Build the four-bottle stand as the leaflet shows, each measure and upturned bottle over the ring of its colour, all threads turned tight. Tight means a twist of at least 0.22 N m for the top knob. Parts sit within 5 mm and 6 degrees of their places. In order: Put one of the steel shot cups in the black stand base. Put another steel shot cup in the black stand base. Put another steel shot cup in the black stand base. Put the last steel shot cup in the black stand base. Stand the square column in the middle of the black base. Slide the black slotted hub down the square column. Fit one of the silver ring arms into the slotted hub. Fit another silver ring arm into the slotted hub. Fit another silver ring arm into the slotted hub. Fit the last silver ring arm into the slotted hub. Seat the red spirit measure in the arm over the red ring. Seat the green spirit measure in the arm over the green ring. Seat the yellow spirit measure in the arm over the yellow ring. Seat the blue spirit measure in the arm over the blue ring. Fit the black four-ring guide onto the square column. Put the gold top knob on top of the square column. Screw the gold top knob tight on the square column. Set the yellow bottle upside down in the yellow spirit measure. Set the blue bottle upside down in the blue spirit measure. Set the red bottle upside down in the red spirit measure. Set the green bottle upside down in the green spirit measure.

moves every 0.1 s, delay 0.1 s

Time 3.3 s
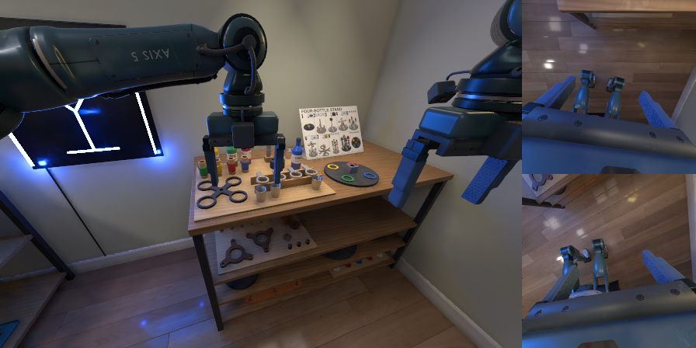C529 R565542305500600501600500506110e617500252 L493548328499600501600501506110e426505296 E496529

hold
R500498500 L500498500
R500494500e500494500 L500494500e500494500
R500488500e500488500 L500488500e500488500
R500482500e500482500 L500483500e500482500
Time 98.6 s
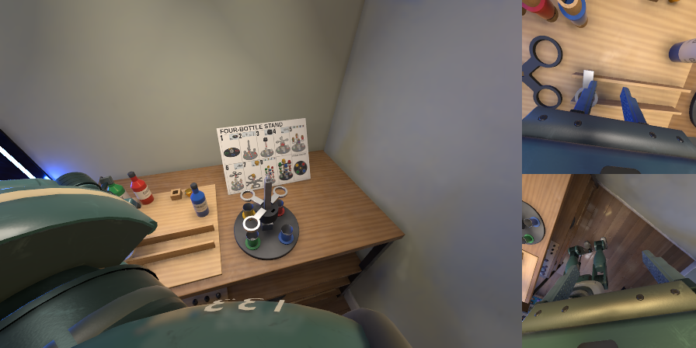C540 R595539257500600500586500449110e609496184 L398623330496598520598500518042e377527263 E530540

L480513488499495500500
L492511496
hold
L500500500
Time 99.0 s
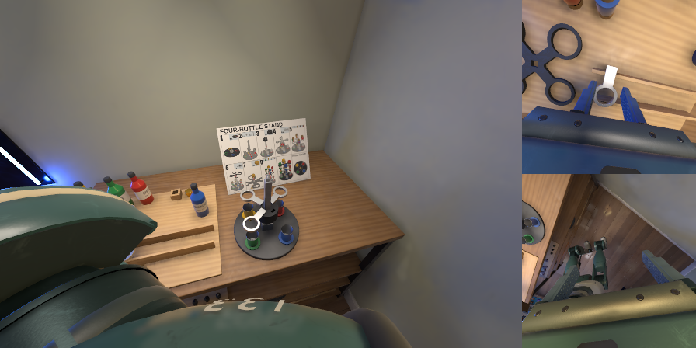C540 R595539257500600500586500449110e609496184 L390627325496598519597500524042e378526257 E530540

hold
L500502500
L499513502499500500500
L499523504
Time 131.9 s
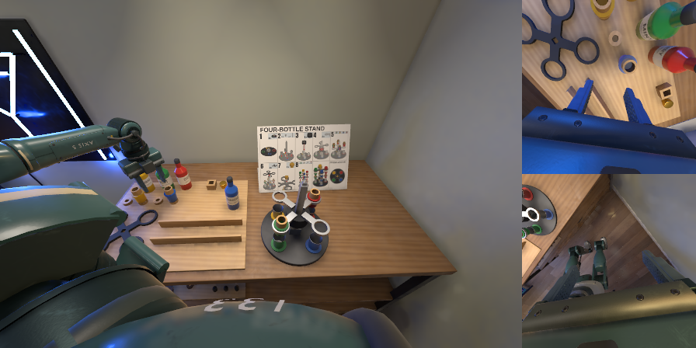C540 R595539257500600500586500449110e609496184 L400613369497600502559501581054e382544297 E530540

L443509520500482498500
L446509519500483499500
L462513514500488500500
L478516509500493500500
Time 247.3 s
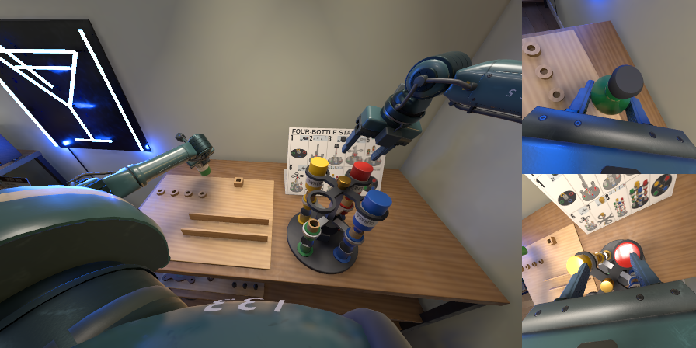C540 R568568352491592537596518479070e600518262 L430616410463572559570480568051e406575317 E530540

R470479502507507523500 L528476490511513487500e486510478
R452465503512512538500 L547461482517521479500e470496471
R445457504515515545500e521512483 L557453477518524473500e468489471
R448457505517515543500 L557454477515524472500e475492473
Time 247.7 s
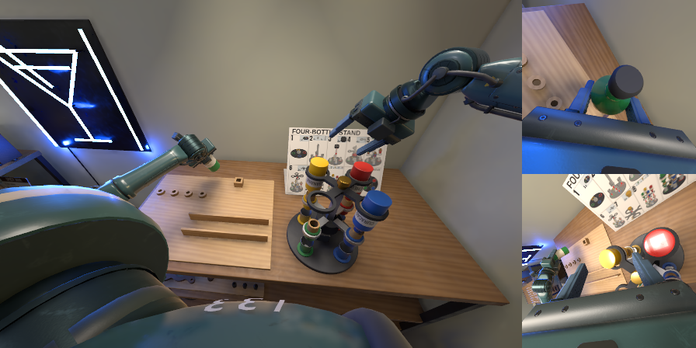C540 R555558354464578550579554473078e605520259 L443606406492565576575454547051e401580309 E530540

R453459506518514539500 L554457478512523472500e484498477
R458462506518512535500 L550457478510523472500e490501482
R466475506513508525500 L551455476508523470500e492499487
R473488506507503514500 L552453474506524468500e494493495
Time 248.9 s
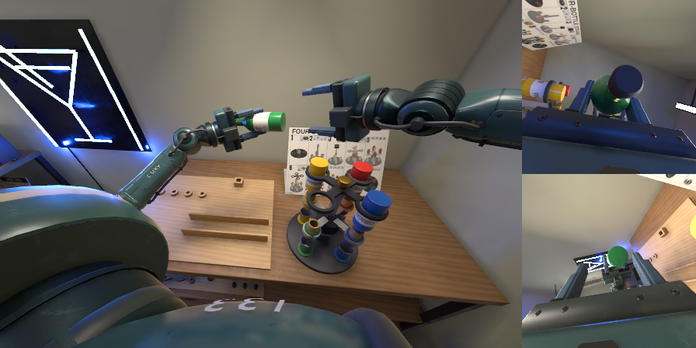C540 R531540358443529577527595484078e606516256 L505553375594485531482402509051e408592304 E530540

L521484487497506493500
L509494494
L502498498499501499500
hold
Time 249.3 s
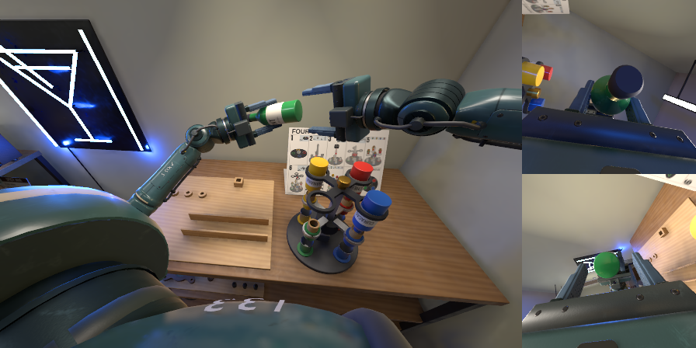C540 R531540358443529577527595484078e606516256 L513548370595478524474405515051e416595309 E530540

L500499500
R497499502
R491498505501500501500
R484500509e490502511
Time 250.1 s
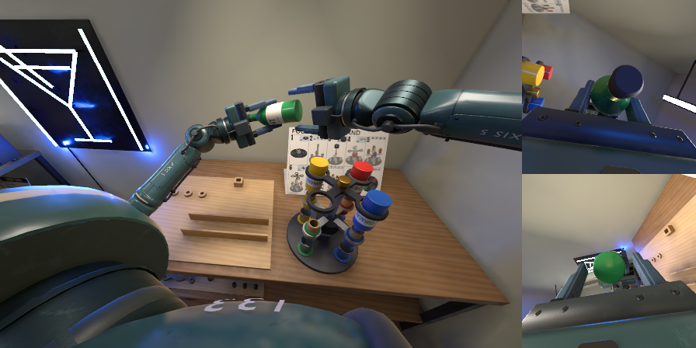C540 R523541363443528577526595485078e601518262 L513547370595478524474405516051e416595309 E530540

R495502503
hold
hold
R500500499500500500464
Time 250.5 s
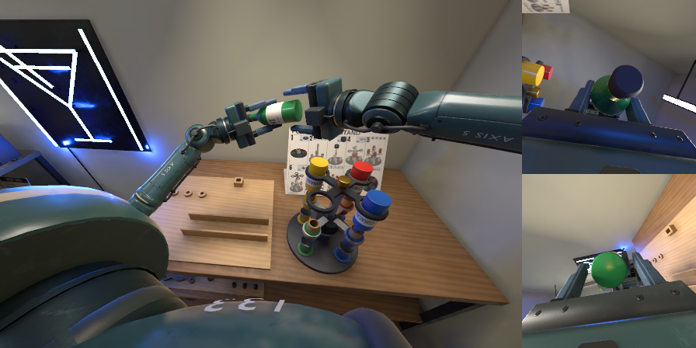C540 R521542364443528577526595485078e599519264 L513547370595478523474405515051e416595309 E530540

hold
hold
hold
hold
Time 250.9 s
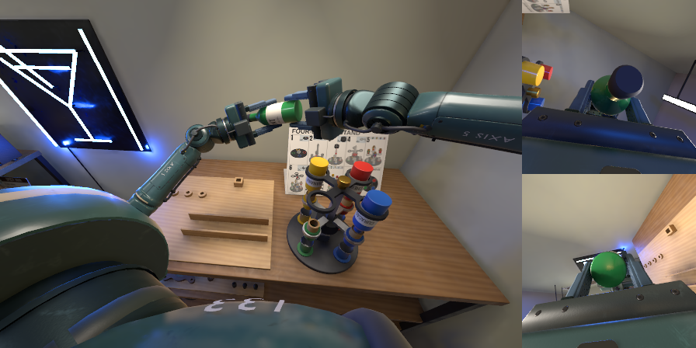C540 R521542364443528577526595485052e599519264 L513547370595478523474405515051e416595309 E530540

hold
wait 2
L500500500500500500531
hold
hold
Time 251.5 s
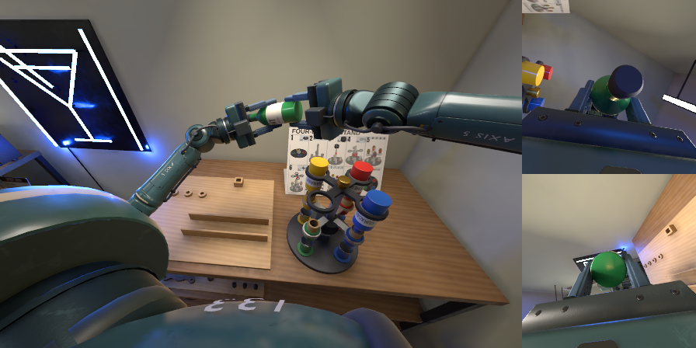C540 R521542364443529577526595484051e599519264 L513547370595478524474405515055e416595309 E530540

R500497500501500501500
hold
hold
L495501498
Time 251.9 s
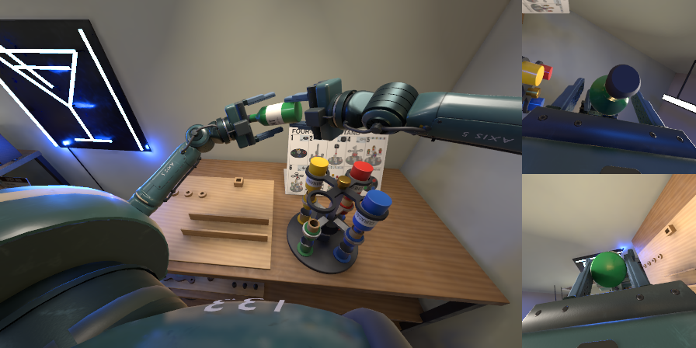C540 R521542364443529577527595484051e599519264 L513547370595478524474405515082e416595309 E530540

L485503496
R504497496499500498500 L472506494
R512496488497500494500e507487489 L461510495
R518495478492499484500e509483484 L454512496
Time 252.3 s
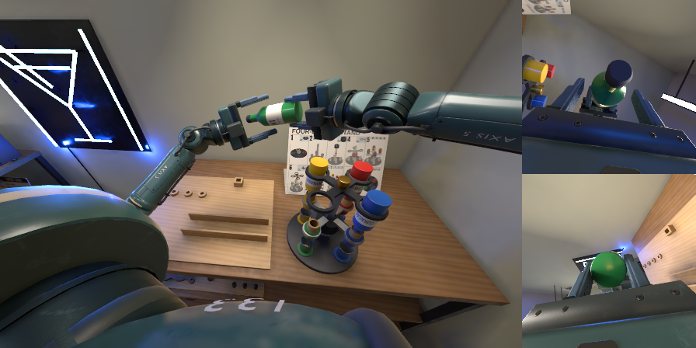C540 R521542363443530577528595484051e599518263 L506549369595478524474405516082e413597304 E530540

R520498466484497471500 L452513500
R519498457479495462500 L458512501
R520498453478494458500 L468509500
R523498453479495457500 L481505498
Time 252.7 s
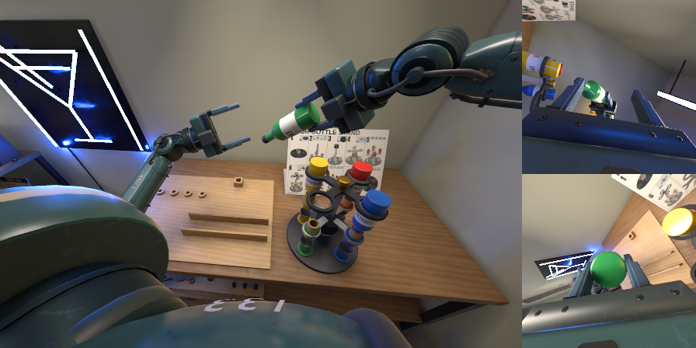C540 R529541350458564565560573468051e599508258 L488554368595478524474405516082e409600294 E530540

R524497453479496456500 L492502499
R521508460483496462500e466470497
R515529472488497472500e477486502
R510541484493499484500e490500507
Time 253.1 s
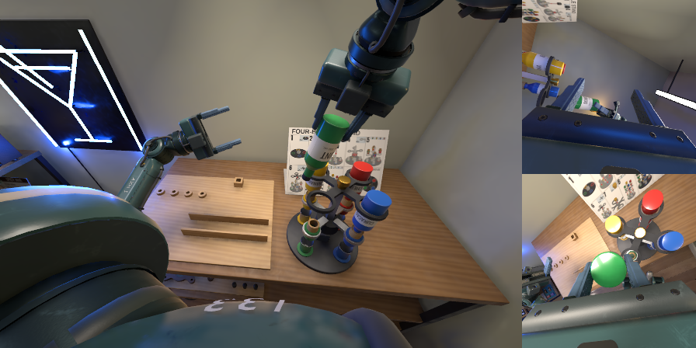C540 R537542332502592539590516460051e586493255 L483555368595478523474405516082e408601292 E530540

R505539493e497506508
R501528498
R500519499
R500511500
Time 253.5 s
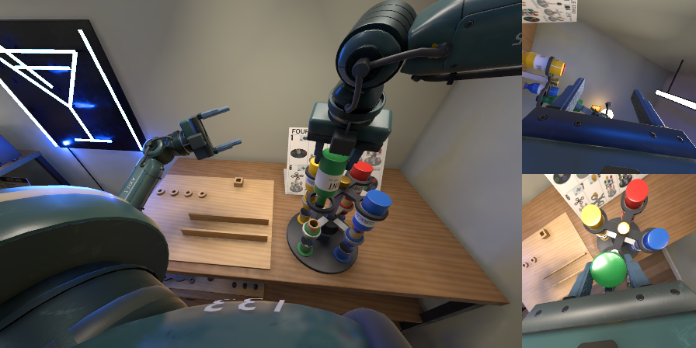C540 R539558327514593533592500460051e584494258 L483555368595478523474405516082e408601291 E530540

hold
hold
hold
hold
hold
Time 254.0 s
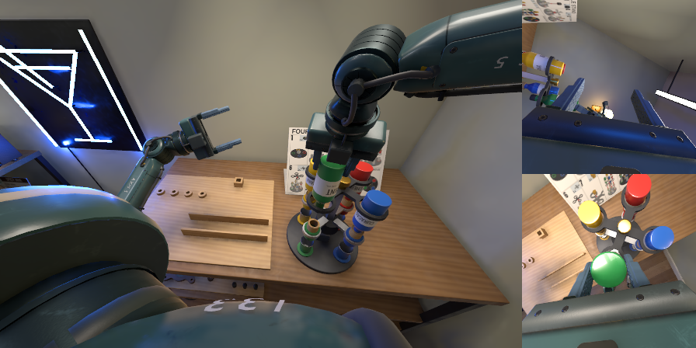C540 R539561328514593533592500460051e584495259 L483555368595478523474405516082e408601291 E530540

R500498500
hold
R500498500
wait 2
R500509500
R501520501
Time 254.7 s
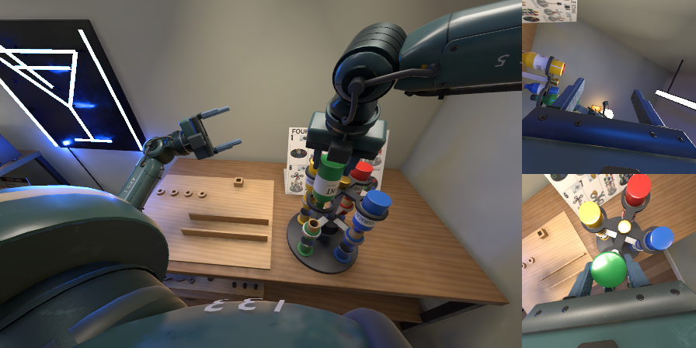C540 R539561328514593534592501460051e584495259 L483555368595478523474405516082e408601291 E530540

R501530501499499501500
R501532500
R500527499
R499519499e497504505
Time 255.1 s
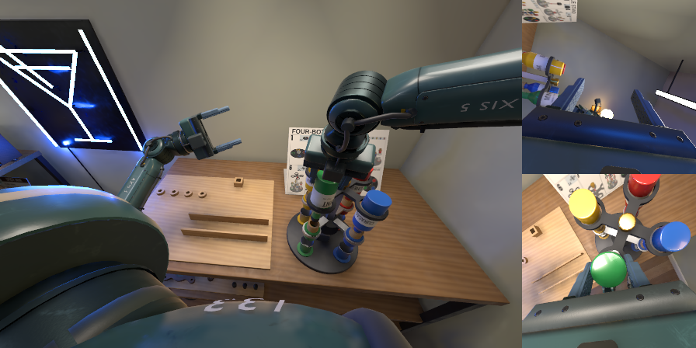C540 R540574328513594533592501460051e585500262 L483555368595478523474405516082e408601291 E530540

R499515499
R500513499
R500508500
R500502500
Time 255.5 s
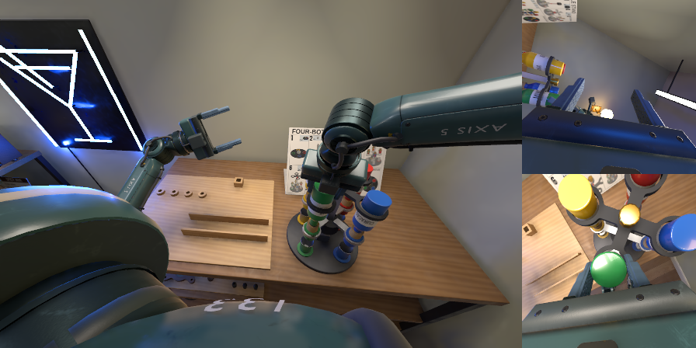C540 R540580328513594533592501460051e584502264 L483555368595478523474405516082e408601291 E530540

hold
hold
R500502500
R500506500
R500508499
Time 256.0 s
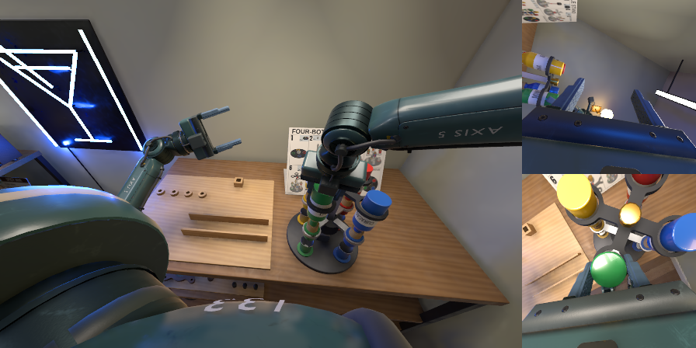C540 R540581328513593533592501460051e584502265 L483555368595478523474405516082e408601291 E530540

R500507499500500500519
R500504500
hold
hold
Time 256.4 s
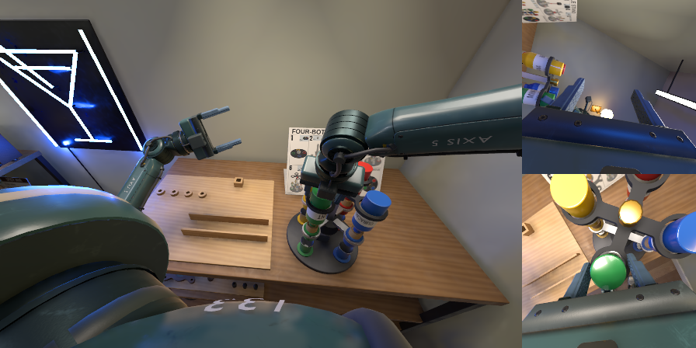C540 R540584328513593533592501460065e584504266 L483555368595478523474405516082e408601292 E530540

R500498500
R500486500
R500472498
R499461486
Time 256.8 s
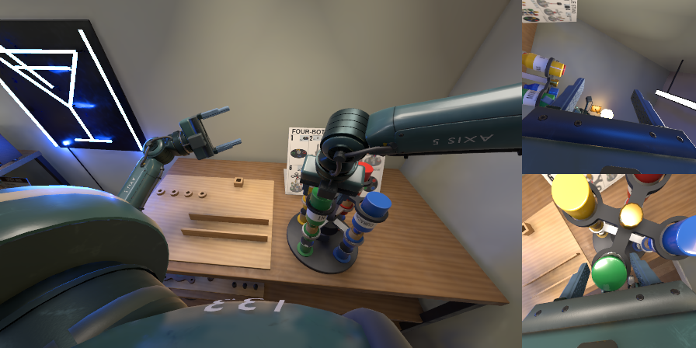C540 R540582328513594533592501460070e585503265 L483555368595478523474405516082e408601291 E530540

R498456472
R497459458e508471468
R496467452
R497484461
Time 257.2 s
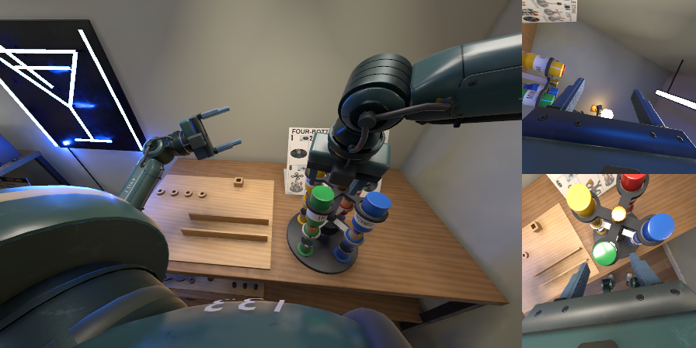C540 R539565318513593533592501461070e588494255 L483555368595478523474405516082e408601291 E530540

R499498475
R500504488
hold
R499501499
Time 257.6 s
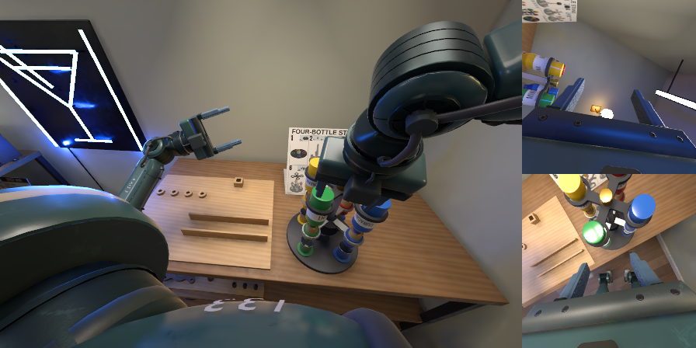C540 R538561306513593533592501461070e590489248 L483556368595478523474405516082e408601291 E530540

hold
hold
hold
hold
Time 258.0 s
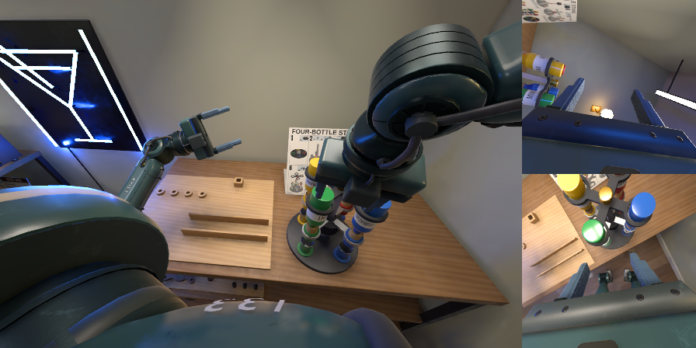C540 R537562306513593533592501461070e590489248 L483556368595478523474405516082e408601291 E530540

hold
hold
hold
hold
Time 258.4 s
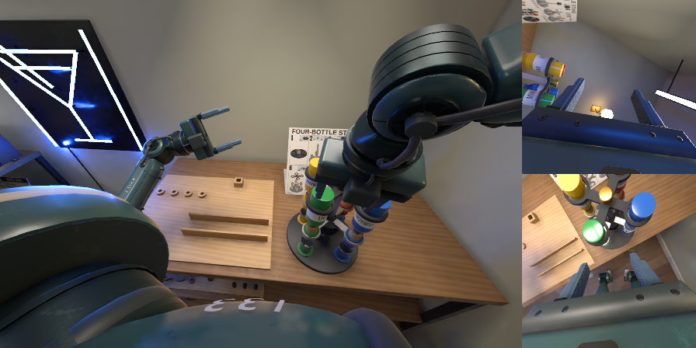C540 R537562306513593533592501461070e590489249 L483556368595478523474405516082e408601291 E530540

hold
hold
hold
hold
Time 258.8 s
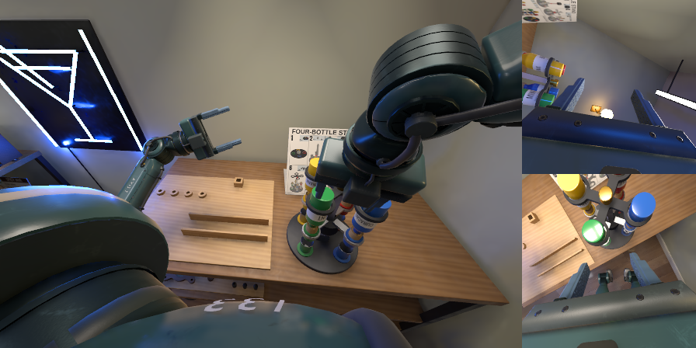C540 R537562306513593533592501461070e590489249 L483556368595478523474405516082e408601291 E530540

done
